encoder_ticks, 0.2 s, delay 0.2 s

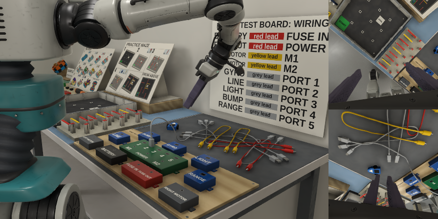R joints 40 105 -60 94 -46 66 -91, 343 -487 116, 20 48 -86, -93 36 -1, 21. L joints 121 1 -95 70 -59 97 -111, 439 -43 330, 0 0 -100, 0 -100 0, 128. Torso joints 339. Base. Camera -709 -447 364, 97 4 -25, 4 -100 0
2501,3245,1360,3122,1527,2802,1008,21,3430,2062,966,2839,1377,3151,784,128,339,0,0,2048

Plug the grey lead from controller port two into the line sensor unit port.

2493,3232,1337,3099,1586,2573,1218,21,3430,2062,966,2839,1377,3151,784,128,339,0,0,2048
